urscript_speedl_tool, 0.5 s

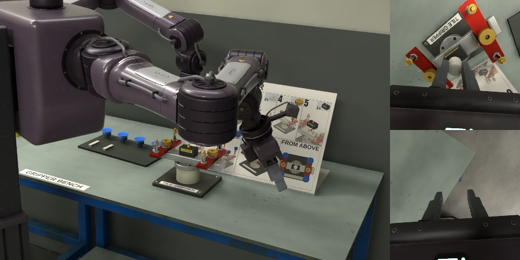R 201 531 1132, 42 91 8, 19 0 -98, 43. L 1 555 1481, 0 100 0, -36 0 93, 23. Base. Camera 714, 1 35 94, 100 -3 0

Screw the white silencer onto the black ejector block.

speedl(in_tool([0.000, 0.000, 0.000, 0.00, 0.00, 0.00]), a=5) # right
rq_move(155) # right
speedl(in_tool([-0.002, 0.002, 0.007, 0.00, 0.00, 0.00]), a=5) # left
rq_move(254) # left
set_base([0.000, 0.000, 0.000])
